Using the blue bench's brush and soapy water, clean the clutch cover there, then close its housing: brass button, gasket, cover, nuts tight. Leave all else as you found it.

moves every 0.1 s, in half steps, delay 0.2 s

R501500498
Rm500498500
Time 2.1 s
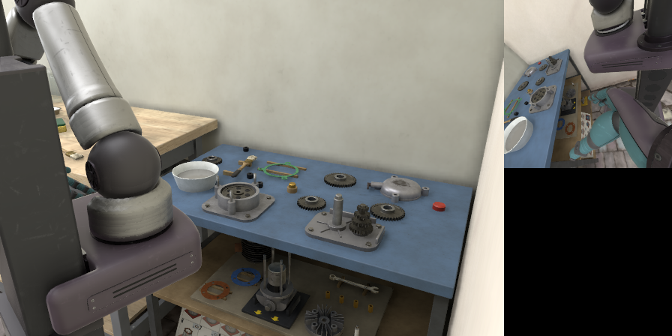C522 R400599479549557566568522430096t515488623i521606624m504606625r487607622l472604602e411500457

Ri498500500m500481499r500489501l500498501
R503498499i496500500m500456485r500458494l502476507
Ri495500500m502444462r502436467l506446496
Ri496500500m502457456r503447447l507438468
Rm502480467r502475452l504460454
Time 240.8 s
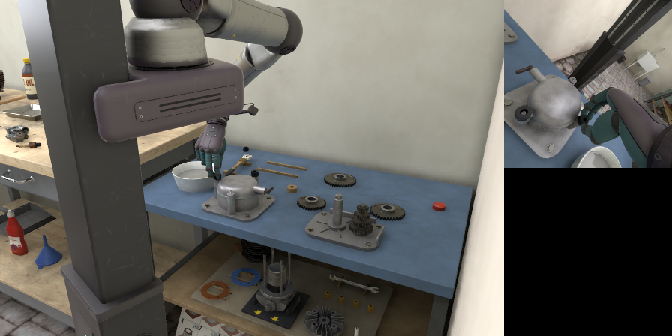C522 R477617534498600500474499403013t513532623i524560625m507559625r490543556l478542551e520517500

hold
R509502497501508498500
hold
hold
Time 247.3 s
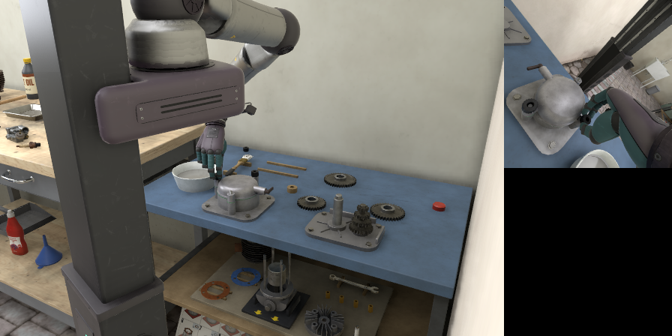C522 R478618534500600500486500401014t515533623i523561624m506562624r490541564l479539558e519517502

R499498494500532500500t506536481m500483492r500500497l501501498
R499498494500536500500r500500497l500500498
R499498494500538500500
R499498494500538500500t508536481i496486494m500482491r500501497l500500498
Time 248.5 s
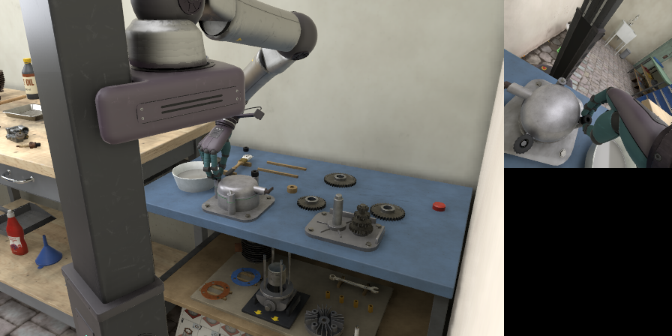C522 R478618534501600500442500419012t509534623i523558623m509564624r490542557l478541551e527519495

hold
hold
R497498498500512500500t517537479m496479489
R497498498500522500500
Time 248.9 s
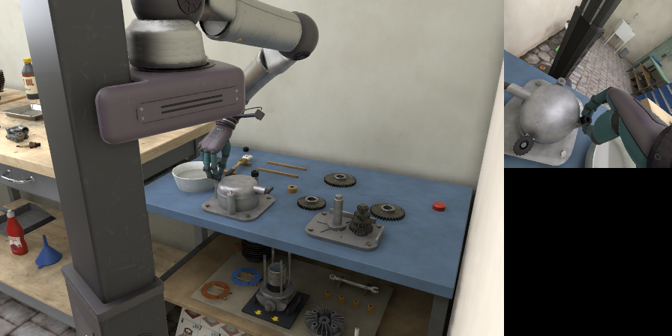C522 R478618534500600500441500419013t510534623i523559624m509564624r490543556l478542551e528519494

R497498498500526500500
R497498498500522500500
R497498498500518500500
R494498501502516501500t504531483i498486494m497475488
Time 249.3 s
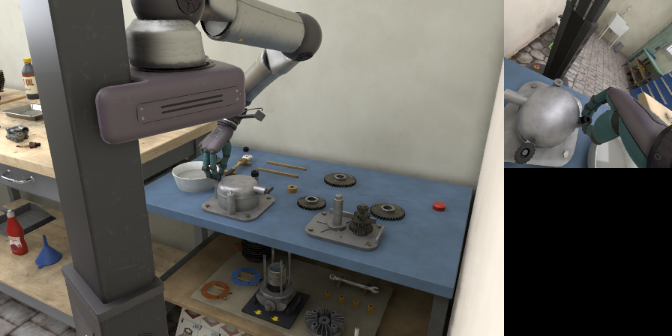C522 R478618534501600499433500426012t515535623i523558624m508564624r490543556l478542551e529520492

R500498507503512499500t495518490i498484493m498483492
R504496508503508499500i499482493m498485493
R506496509t494517491m498486493
Rt494516491m498486493
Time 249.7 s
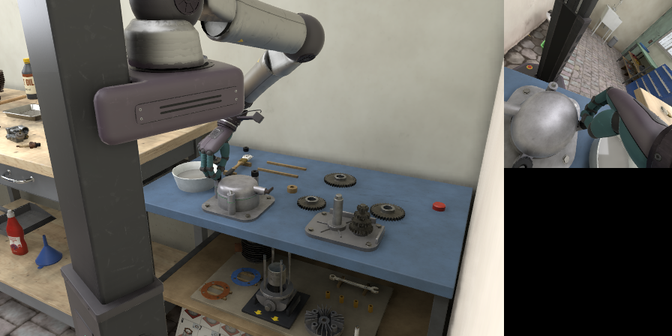C522 R477618533500600499428499430000t526553616i521558624m507556622r490543556l478542551e531520491

Rt494514493i496482493m499486494
Rt493511495i495483494m501488495
R504494508t492507497i495485495m500489496
R504490508t492505498i497486495m501491496
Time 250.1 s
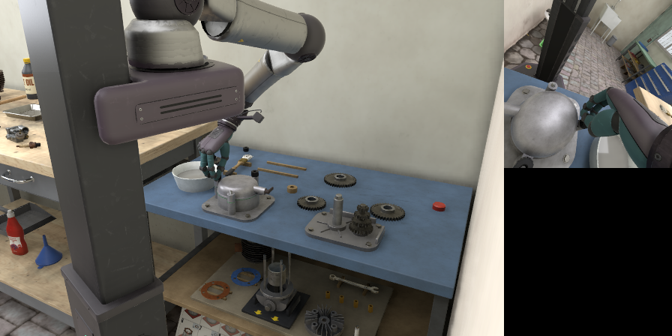C522 R477618533500600499427499431000t527554617i525559625m505557623r490543556l478542551e531520490

R504484508t491502500i498488496m500492497
R506478509t491499501i499489496m500493497
R506474509t490497502i498491497m500494498
R504476505t490496502i499491497m500494497
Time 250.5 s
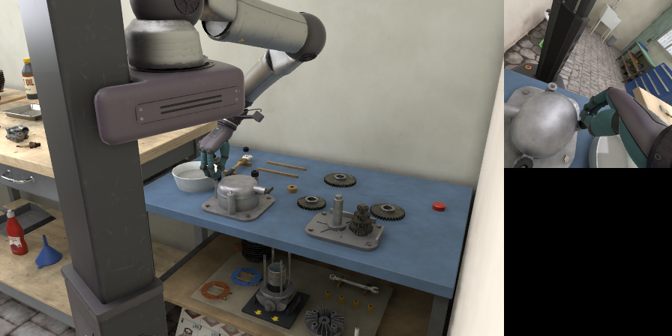C522 R477618533500600499427499432000t527553618i524559626m506557625r490543556l478542551e531520490

R504484501t491486506i500498500m500498500r500497510l501497509
R504488498
hold
R499496497t499496501r500500502l500500502
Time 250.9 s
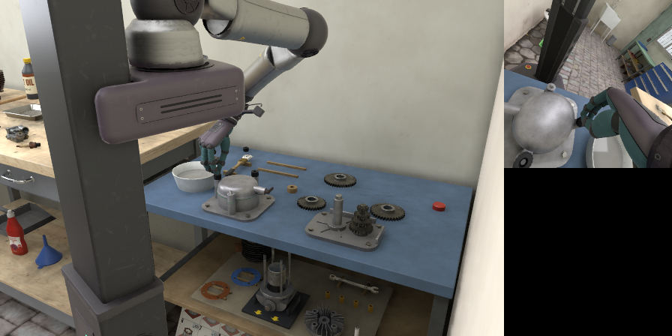C522 R478614534500600500427500432000t517544622i524556625m506556625r490541560l479540555e532517490

Rr500500501l500500501
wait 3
Rt500496500i500504500m500504500
Rt500488500i500512500m500512500
Rm500512500
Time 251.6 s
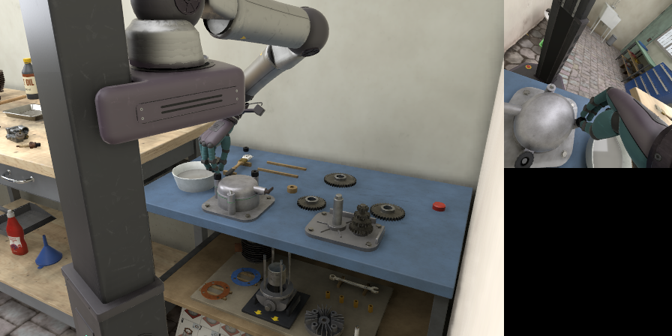C522 R478613534500600500427500432005t515537625i524557626m506556625r490540566l479539560e533517490

hold
hold
hold
hold
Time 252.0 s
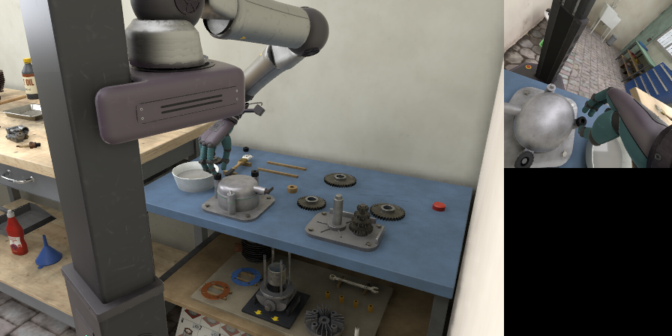C522 R478613534500600500427500432027t515526625i524568626m506568625r490540566l479539560e533517490

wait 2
Rt500496501i500506501m500496498
Rt499485502i497518502m499483486
Rt500472500i495529500m499476469
Rt500468498i495529498m500480457
Rt501476497i494520496m501491464
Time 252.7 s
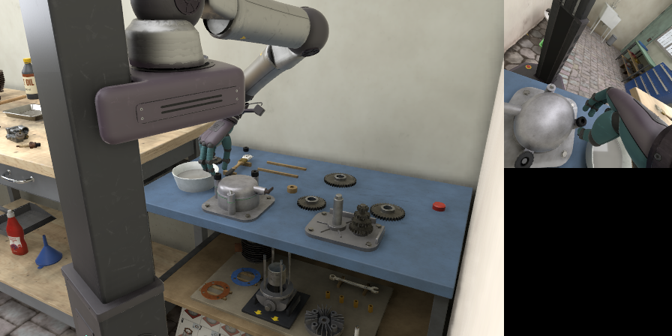C522 R478613534500600500427500432034t515521626i523575627m506563622r490540566l479539560e533517490

Rm501498482
Rm501499494
Ri499503499m500500497
hold
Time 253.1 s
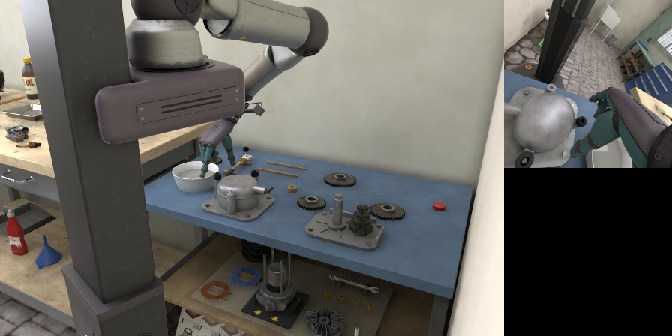C522 R478613534500600500427500432068t515490624i517603625m506543579r490540566l479539560e533517490

hold
hold
R499494497503492502500t500510501i500494501
R501492496504482505500t500516501i500489501
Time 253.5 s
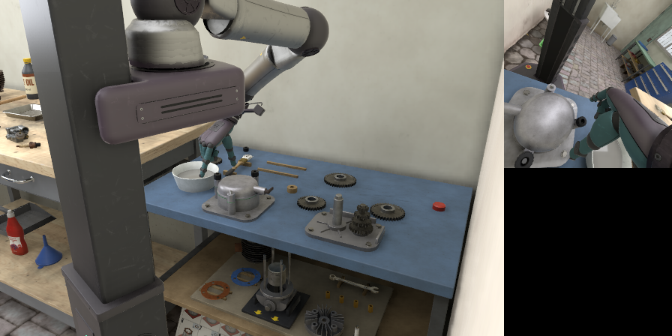C522 R478613534500600500427500432071t516488623i515605624m506543575r490540566l479539560e533517490

R501492496507464507500i500487501
R501494496508448510500t499512500i499487500
R501496498510432514500t499513500i499486500
R501498498509422518500t500514500i500487500
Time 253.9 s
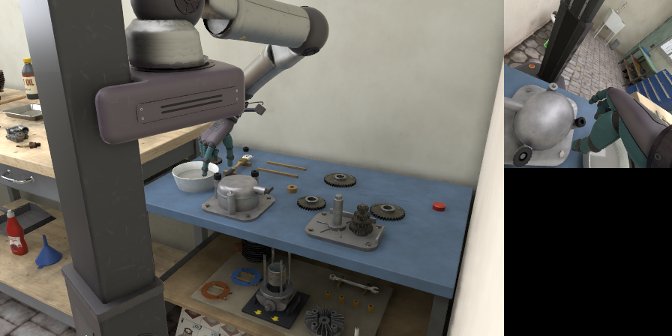C522 R478613534498600502433500425052t516502624i515595625m506543574r490540566l479539560e532517491

R504498498508416520500t500513500i500487500
R501498498504414522500t500510500i500488500
R503498499503412521500t500501500i500496500l500500499
R500500500500412522500t501515497i502483497m500500498r500501498l500501498
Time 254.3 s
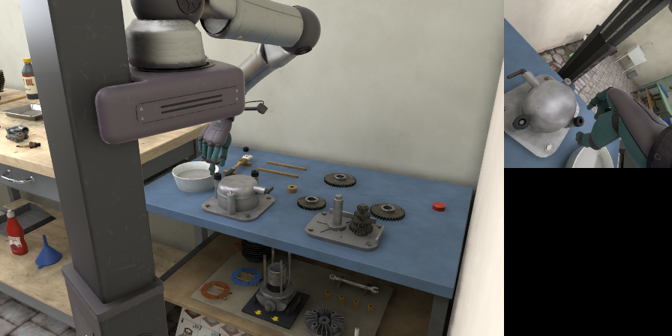C522 R477612534487599504471500404030t515517624i515579625m506543574r490540566l479539560e528516495

R499500502497412522500t500502500i500497500m500501500r500501500l501500500
R499500502493412522500t500501500m500500501
R499500504491412520500t501512497i501488497m500500499r500500499l501500499
R498502503488412518500t500498500i500502500m500500501r500500501l500500501
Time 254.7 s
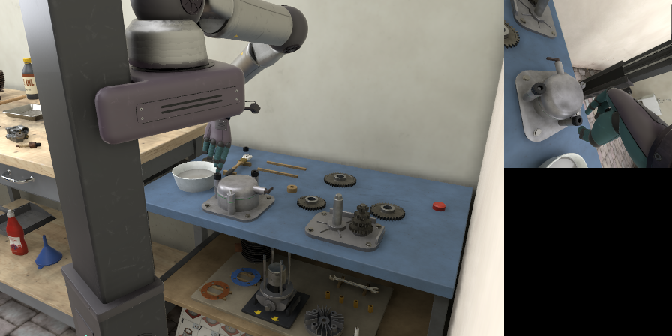C522 R477612534474596495522501403012t515528623i516565624m506543573r490541565l478539559e522516500

R498502503486414517500l500500501
R496502502484414513500t499492502i499509502m500500501r500500501l500500501
R496502502482414512500
R493502503481412511500
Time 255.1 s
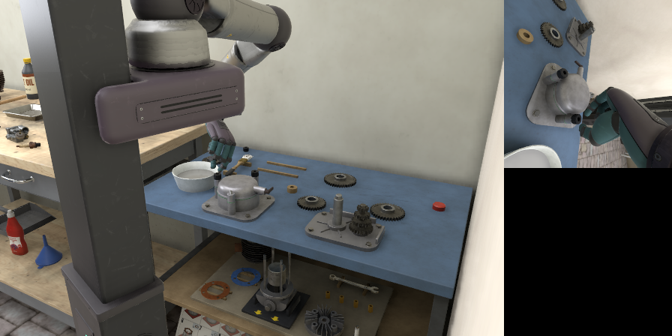C522 R477613534471592473568500427013t515527623i516566624m506544574r490540566l479539560e513516506

R493502503480412508500
R493502503479412505500
R492502502477412502500
R490502500477412499500
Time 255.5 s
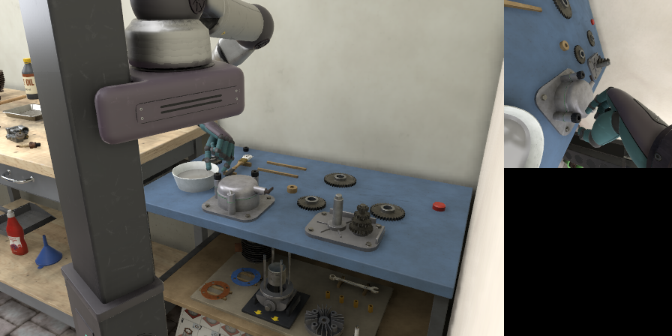C522 R477613534484586451595501470018t515524624i515570625m506543574r490541566l479539560e503515511

R491502499479412495500
R491502496480412494500
R491504496481414489500
R489504495482414488500
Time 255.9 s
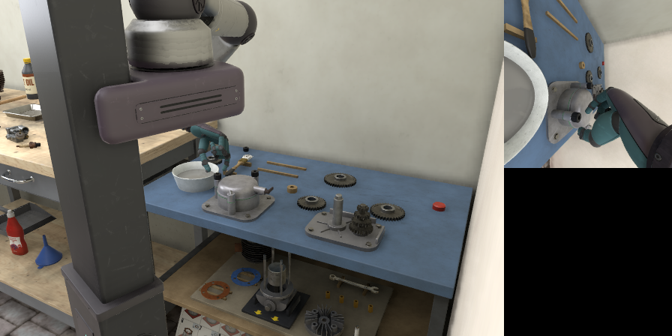C522 R476613535513578439598500522018t515524624i515570625m506543574r490541566l479539560e493513514

R490504493484414484500
R490504491485414483500e456486509
R492504490488418482500
R492502490490426483500
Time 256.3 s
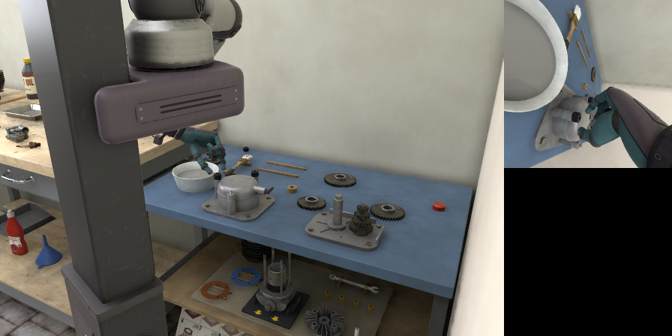C522 R476614535549569447574500567018t515524624i515570625m506543574r490541566l479539560e485510516

R494502491495440487500
R496506492497456491500
R499514494499474494500
R499520497
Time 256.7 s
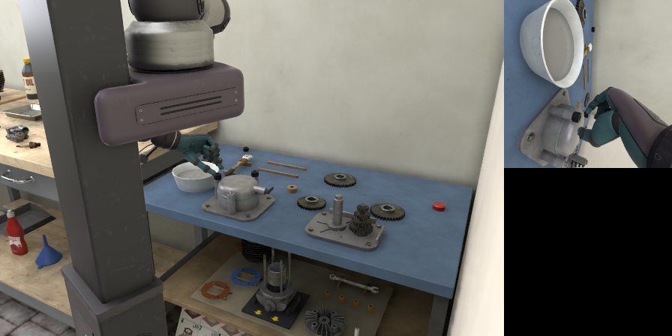C522 R476614534574560470537500593018t515524624i515570625m506543574r490541566l479539560e478507518

R499520497
R499516497
hold
hold
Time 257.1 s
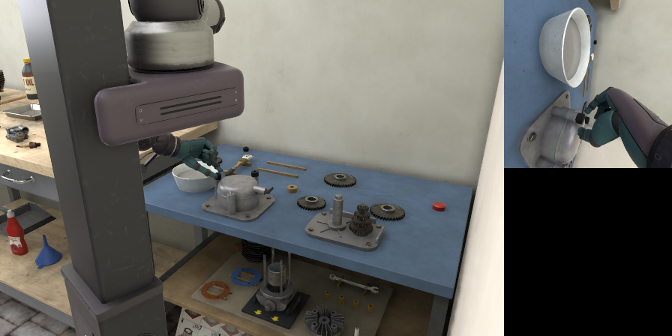C522 R476617534579558479526500597018t515524624i515570625m506543574r490541566l479539560e475509518

R499500497
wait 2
R499500497t500506500i499496500
hold
Rt500506500i500496500
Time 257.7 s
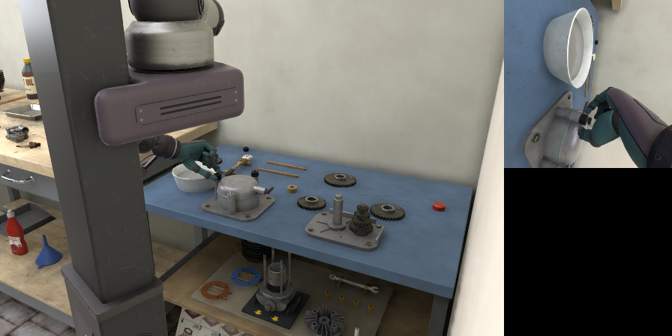C522 R476618534579558479526500597018t515524624i515570625m506543574r490541566l479539560e475510517

Rt500505500i500495500
Rt500504500i501495500
R499500497500502500500t500500499i500495500
R501500498500512500500t501515495i502486495m500500499r500500499l500500499
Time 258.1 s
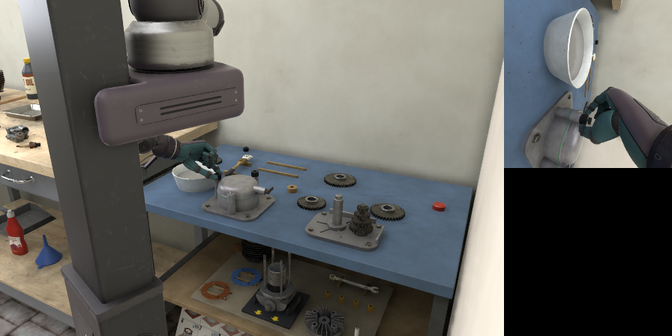C522 R476619534579558479526500597010t515530625i515565625m506543574r490541566l479539560e475510517

R503500499500522500500t503530487i505471487m500500497r500500497l500500497
R502498501500530500500t506541479i508461478l501500497
R502498501500532500500i508463479m500500497r500500497
R501498498500524500500t506540479i507463479m500500497r500500497l501501497
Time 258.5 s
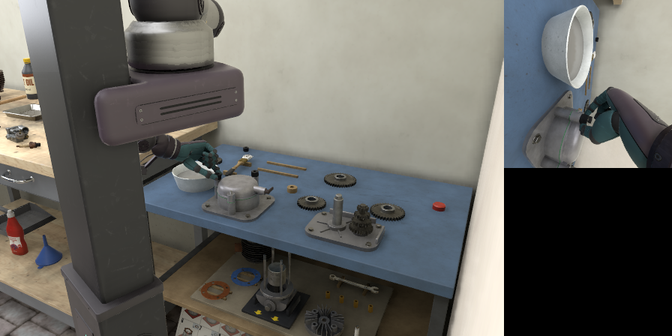C522 R476619534578558476530500596007t515531624i515563625m506543574r490541566l479539559e475511517

R501498498m500500497
Rm500500497r500500497
Rm500500497r500500497l500500498
hold
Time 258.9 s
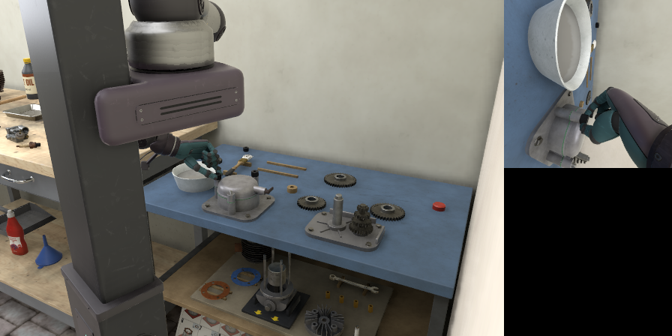C522 R476619535573558464545500589006t514532624i516562625m506544569r490540561l479540555e476513517

Rm500500497r500501497l500500498
R499498497500506500500
R501498498500518500500t507540479m500500497l500501498
R503498499500526500500
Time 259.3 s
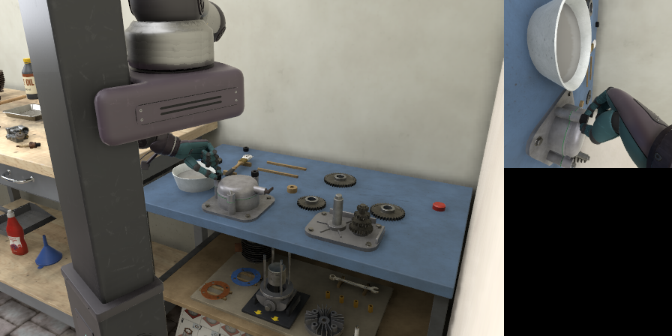C522 R476619535573558463545500589006t514532624i516562625m506544566r490540559l479540553e476513517

R503498499500532500500m500501498r500501499
R503498499500528500500
hold
Rt509541478i507465481r499501499l500501500
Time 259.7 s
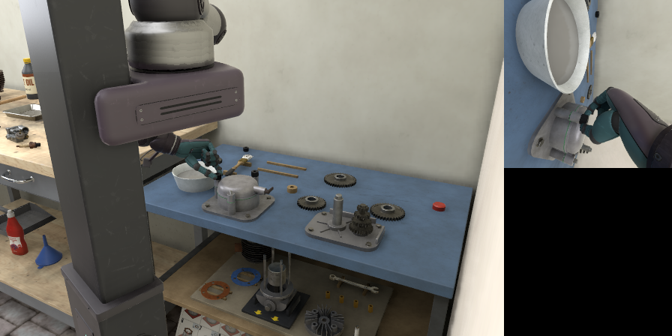C522 R476619535568558455555500583006t514532624i516561624m506544563r490541557l478541551e476515517

hold
hold
R501498496498512499500
R501498498497524501500
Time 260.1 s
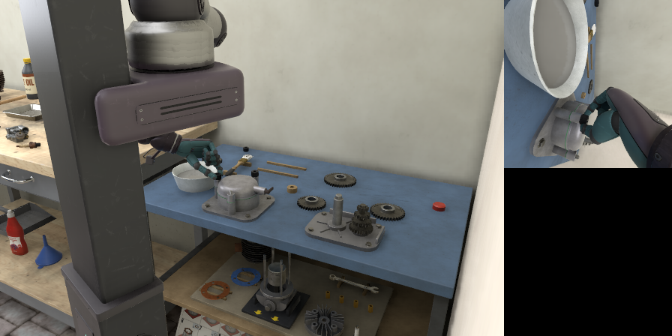C522 R476619535565558451561499579007t513531624i516561624m506545563r490543556l478542551e477516516

R501498498497532501500
R501498498499532502500
R502498497500524500500
hold
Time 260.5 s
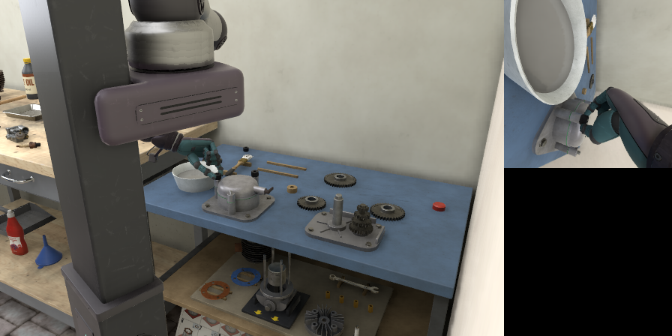C522 R476619535558558443570500571006t514532624i516561624m506545563r490543556l478542551e477517516

hold
Rt510542478
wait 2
R502498494t505523492i503481493
R501498496t499500500i500499500
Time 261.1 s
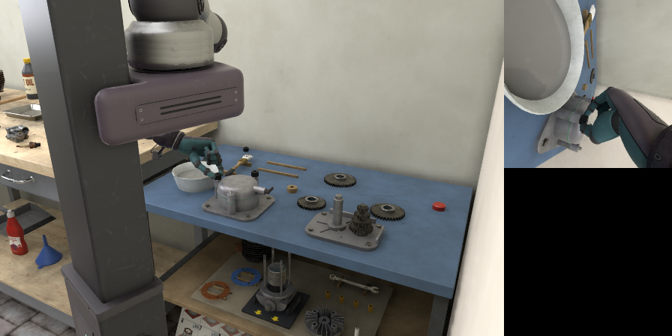C522 R476619535554558439575500566006t514532624i516561624m506545563r490543556l478542551e477519516

R499498497t500498500i500502500
Rt500497499i499504500
R501496496t500489499i499511500m500499503r500499502l500499501
R501492496t501489500i499513501m500499506r501497503l500500503
R501480496t501493501i499510501m500500507r500498506l500499504
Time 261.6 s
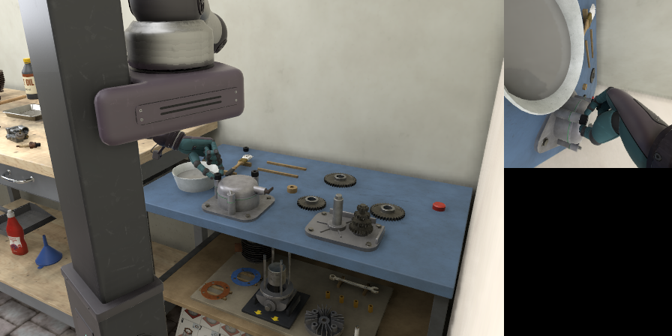C522 R476619535553558438576500565011t514528624i517564624m506545563r490543556l478542551e477519516

R501466496t501499500i499501500m500500506r500499504l501497504
R502454497m500500506r500500503l501498505
R502452497r500500502
R501464496t500501500i500499500r500500502
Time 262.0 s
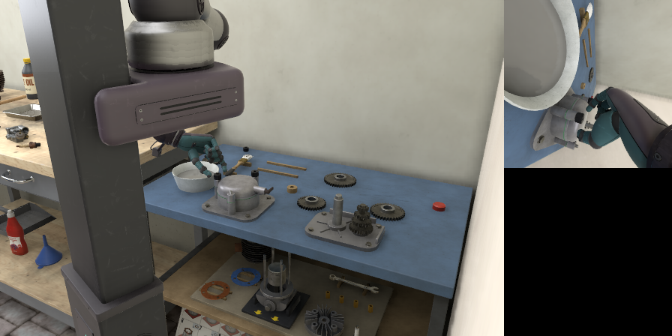C522 R476615535553558438576500565024t515520624i515574625m506544570r490540561l478540556e478517516

Rr500500502l500500502
Rr500500502
Rr500500502
Rr500500502
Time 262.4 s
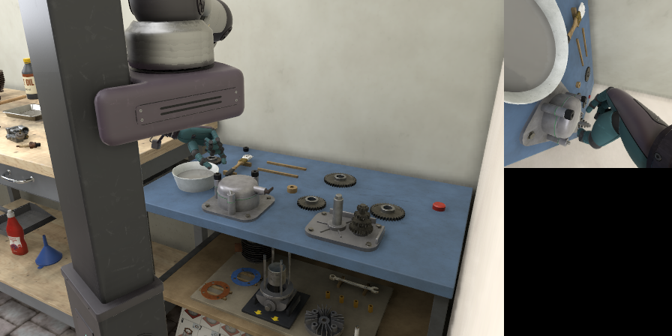C522 R476610535553558438576500565022t515521624i515573625m506544574r490540564l478539559e480512517

hold
Rt500499501i500501501m500500502
Rt500492502i501510502m499501511
Rt500480502i502518502m498512533
Rt500472499i505527499m497541547
Rt500474497i507523497m500560539
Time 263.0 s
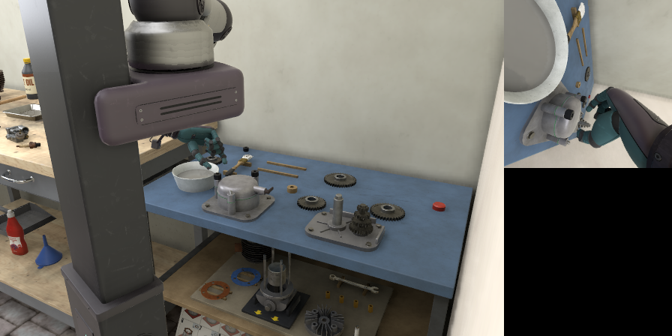C522 R476610535553558438576500565029t515517626i515578627m506543580r490540566l478539560e480512517

Ri507515497m502545519
Rm503526502
Rm501511499
Rm500507500
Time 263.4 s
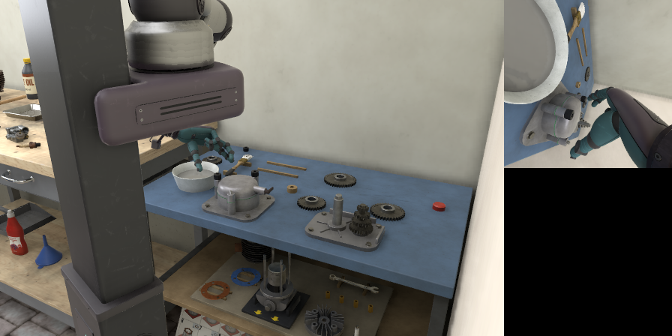C522 R476610535553558438576500565096t515489623i523605624m506598626r490540566l478539560e480512517

hold
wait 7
R505484503503498502500t500516501i500484501m500488500
R509468511507496507500
R519444525514492515500t500515501i500486501m500488500
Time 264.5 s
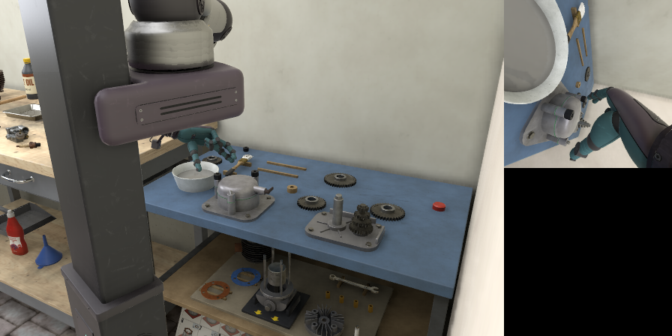C522 R476610535553558438576500565096t515488623i524606624m506606625r490540566l478539560e480512517

R528430538519490518500t500512500i500489500m500488500
R539428553523488520500t500514500i500488500m500488500
R547436563522488522500t500513500i500489500m500488500
R553446572522486522500t500511500i500488500m500488500
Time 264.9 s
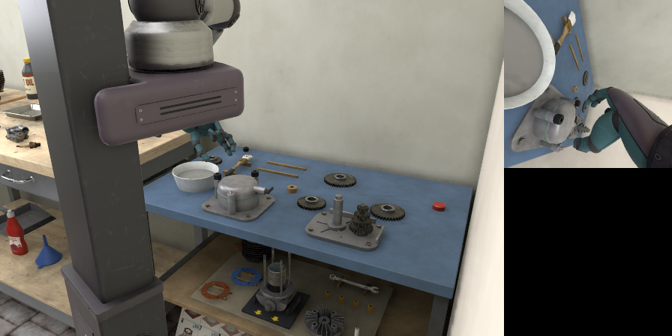C522 R478604538552563443574501568073t515504624i524589626m506594625r490540566l478539560e486502517

R557452577519486522500t500509500i500489500m500488500
R557456580520486521500t500508500i500494500m500488500
R559458581520486521500t500502500i500496500m500495500
R560460579522486522500t500503500m500496500
